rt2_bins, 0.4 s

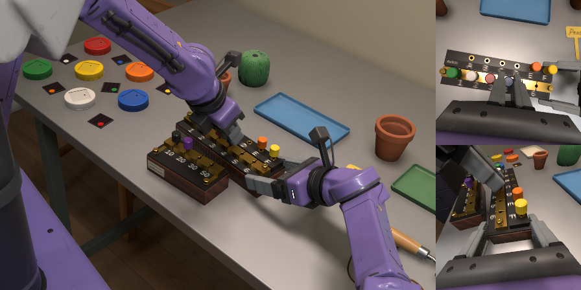R 579 199 36, -8 91 -41, 100 9 0, 75. L 559 290 79, 51 5 -86, 9 -100 0, 16. Camera -14 -358 732, 50 60 -62, 79 -61 5

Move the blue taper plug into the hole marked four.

0 128 128 128 128 128 128 80 128 128 137 128 128 128 255
